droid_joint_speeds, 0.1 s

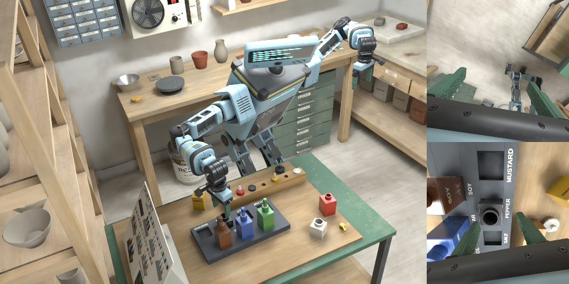R joints -39 93 70 84 91 -93 88, 417 -627 118, 0 1 -100, -100 1 0, 66. L joints 20 117 30 120 123 -92 40, 368 364 278, 0 0 -100, 0 -100 0, 110. Torso joints 390. Base. Camera 1330 -1248 1238, -67 46 -58, 62 78 -10

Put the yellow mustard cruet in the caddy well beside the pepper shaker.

[0.22, -0.30, 0.02, 0.30, -0.09, -0.34, -1.72, 0.40, -0.01, 0.00, 0.00, -0.01, 0.00, 0.00, -0.01, 0.00, 0.000, 0.000, 0.000, 0.00]
